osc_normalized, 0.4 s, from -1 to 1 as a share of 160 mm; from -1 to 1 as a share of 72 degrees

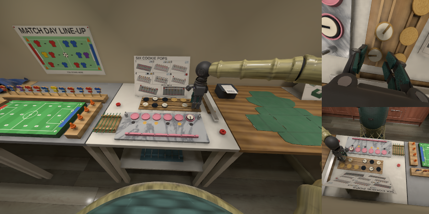R 707 -203 47, 0 0 -100, 100 -8 0, 52. Camera 135 3 502, 75 3 -66, 4 -100 0

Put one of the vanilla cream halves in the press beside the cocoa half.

[-0.001, 0.003, -0.061, 0.000, 0.000, 0.000, 0.06]
